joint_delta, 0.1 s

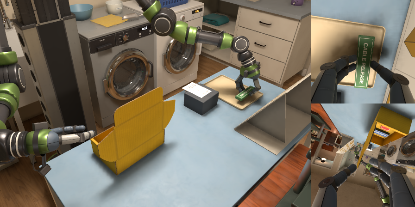R joints 23 16 83 87 -80 157, 584 -189 255, -3 93 -36, -89 -19 -41, 30, tips 0 -24 146, 12 23 147, -12 23 147. L joints 40 35 47 25 -48 130, 601 620 48, 0 11 -99, 100 6 0, 30, tips 0 25 145, 12 -22 146, -12 -22 146. Torso joints 697. Base. Camera 1108 -375 737, -62 52 -59, 65 76 -1

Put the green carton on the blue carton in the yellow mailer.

R500499500501500500501t500500500i500500500m500500500 L491439713483344530485t500494498i500505498m500506499 B500500500
